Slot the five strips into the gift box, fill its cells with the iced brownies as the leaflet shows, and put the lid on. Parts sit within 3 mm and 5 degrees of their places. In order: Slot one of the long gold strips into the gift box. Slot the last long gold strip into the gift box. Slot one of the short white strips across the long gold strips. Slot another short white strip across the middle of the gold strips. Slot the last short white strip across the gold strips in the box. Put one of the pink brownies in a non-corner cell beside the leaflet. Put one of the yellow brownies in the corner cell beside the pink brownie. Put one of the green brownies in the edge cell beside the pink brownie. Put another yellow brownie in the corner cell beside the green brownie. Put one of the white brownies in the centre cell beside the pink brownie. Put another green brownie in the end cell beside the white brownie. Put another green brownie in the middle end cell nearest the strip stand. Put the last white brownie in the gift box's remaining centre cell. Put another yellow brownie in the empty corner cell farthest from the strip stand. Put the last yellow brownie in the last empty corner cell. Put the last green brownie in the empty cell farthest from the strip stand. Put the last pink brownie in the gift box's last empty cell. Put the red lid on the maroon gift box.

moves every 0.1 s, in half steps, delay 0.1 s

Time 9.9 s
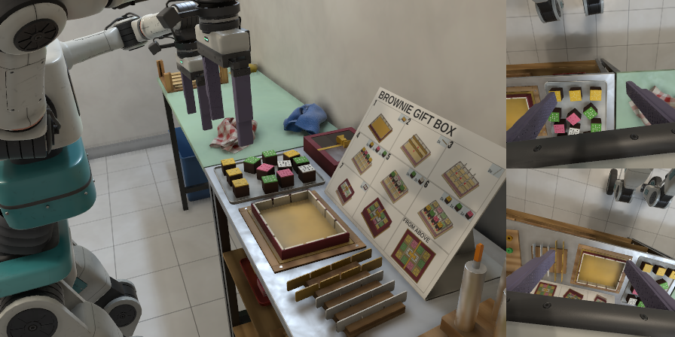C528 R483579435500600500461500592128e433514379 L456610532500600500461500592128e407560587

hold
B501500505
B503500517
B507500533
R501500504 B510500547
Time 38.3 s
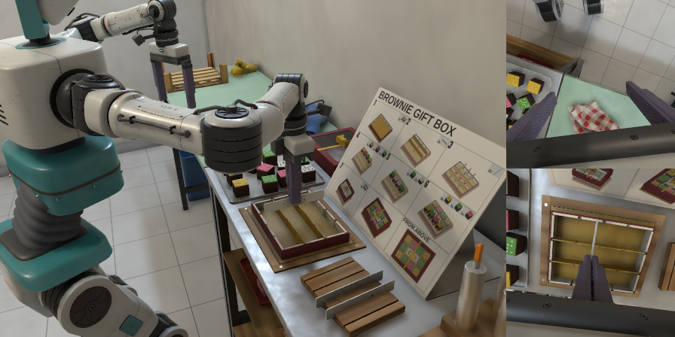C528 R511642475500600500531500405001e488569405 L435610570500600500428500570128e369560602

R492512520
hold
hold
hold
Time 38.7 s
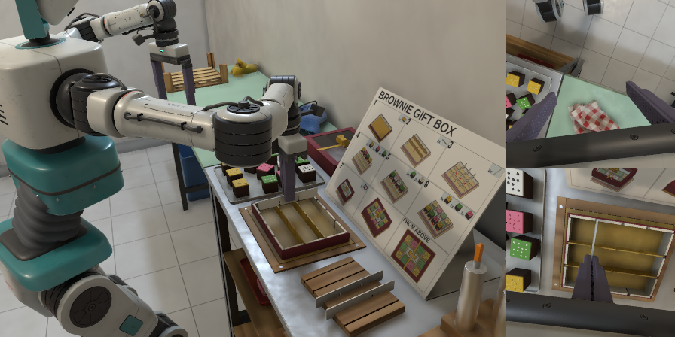C528 R510644479500600500530500405001e490569407 L435610570500600500428500570128e369560602

hold
R501510498
R502522499
R502526499
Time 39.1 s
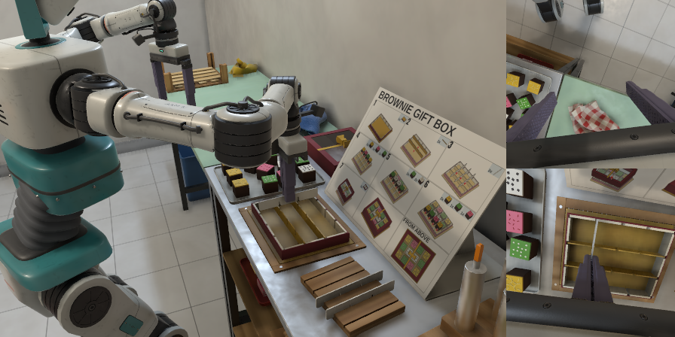C528 R510646478500600500530500405001e490570407 L435610570500600500428500570128e369560602

R500524500
R500528500
R500528500
R500516500
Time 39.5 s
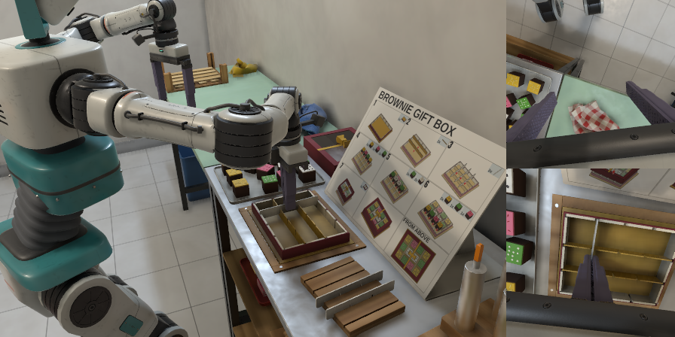C528 R510651479500600500531500405001e490571408 L435610570500600500428500570128e369560602

hold
hold
hold
R500502500500500500515
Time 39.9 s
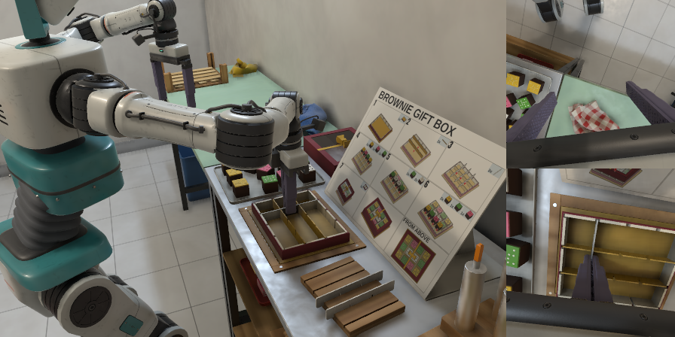C528 R510652479500600500531500405001e490571408 L435610570500600500428500570128e369560602

hold
hold
hold
hold
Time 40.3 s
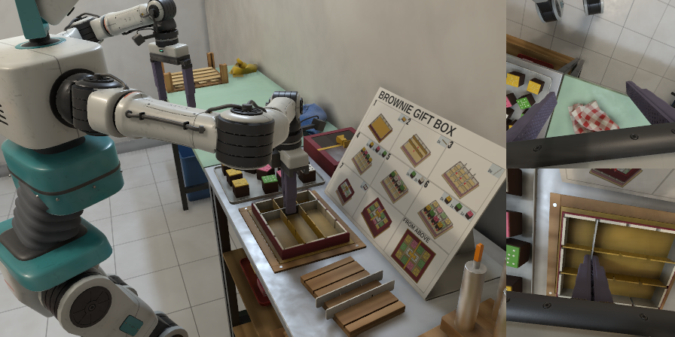C528 R510653478499600500531500405016e490571408 L435610570500600500428500570128e369560602

hold
hold
hold
R501474498
R502450492
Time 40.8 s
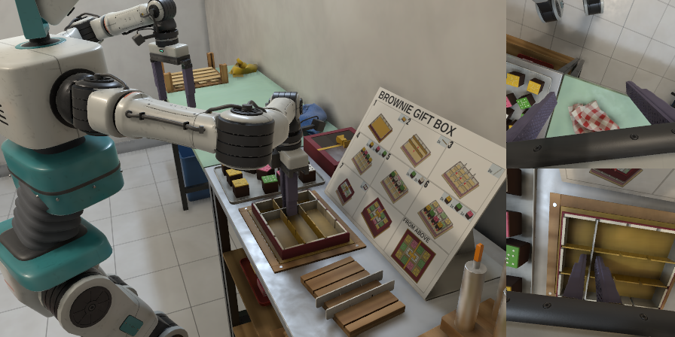C528 R510651478500600500531500405016e490570407 L435610570500600500428500570128e369560602

R512450462500498500500
R523462430500496500503
R529476413500496500500
R528488406500496500505
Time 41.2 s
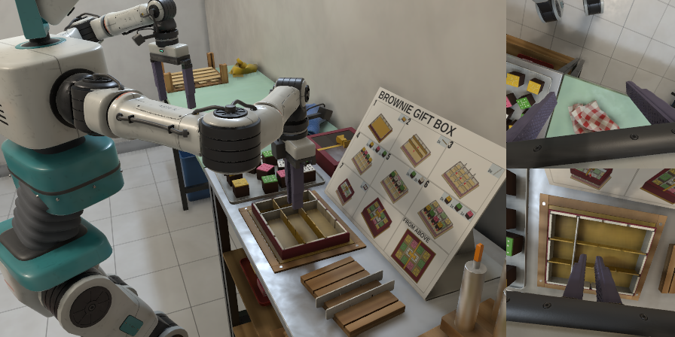C528 R515642465500600500533500405018e483567397 L435610570500600500428500570128e369560602

R529496404500496500500
R529498404498494499500
R531500405498494499500e461496463
R531500405500496500503
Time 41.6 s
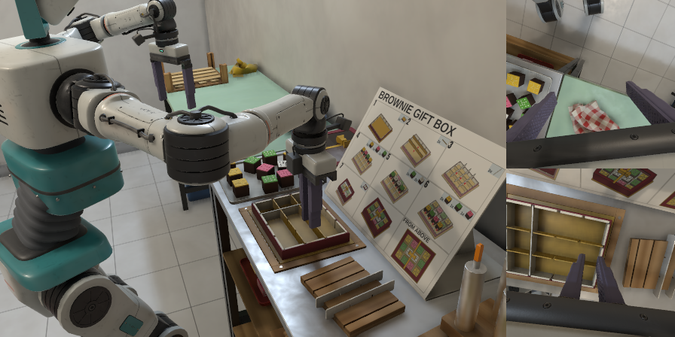C528 R521641444500600500537500407021e472565387 L435610570500600500428500570128e369560602

R531500405500496500500
R531500405498494499500
R531500405498494499500
R529502404
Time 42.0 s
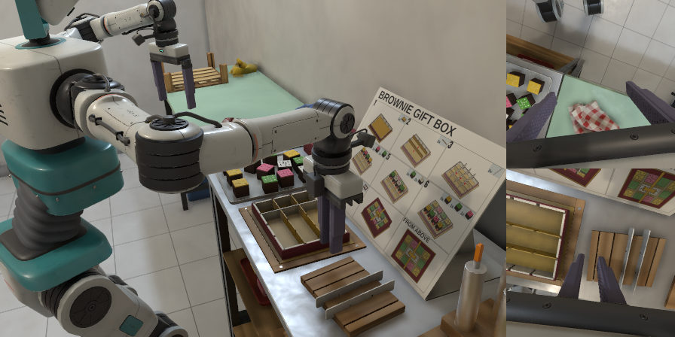C528 R528641422500600500540500408024e465564382 L435610570500600500428500570128e369560602

R528506408498496499500e485504489
R527512416498496499500
R522514435
R513514456498498499500
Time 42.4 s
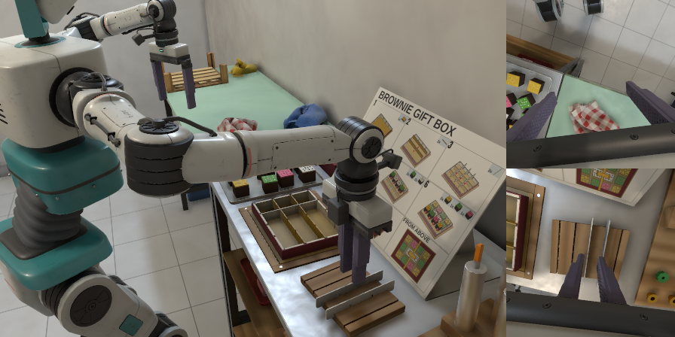C528 R534643404500600500542500409024e464564381 L435610570500600500428500570128e369560602

R506508479
hold
hold
R506516502
